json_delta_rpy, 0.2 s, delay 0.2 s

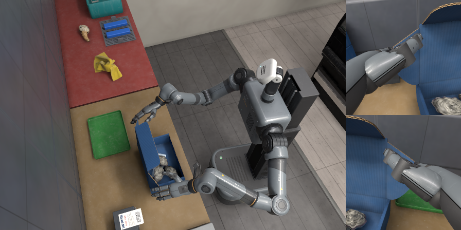R 672 -76 991, 19 54 -82, 98 -4 20, 49, tips 94 76 65, 33 140 100, 6 142 111, -19 117 116. L 621 297 993, 33 -47 -82, -93 -30 -20, 49, tips 93 -76 65, 33 -140 100, 6 -142 111, -20 -125 113. Base. Camera 667 786 2343, -9 -55 -83, -98 18 -2

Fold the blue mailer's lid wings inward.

{"right": {"position": {"x": -17.1, "y": 17.5, "z": 0.9}, "rotation": {"roll": 1.5, "pitch": 0.2, "yaw": 1.8}}, "left": {"position": {"x": -11.5, "y": -20.9, "z": -0.3}, "rotation": {"roll": -1.2, "pitch": -0.1, "yaw": -1.9}}}
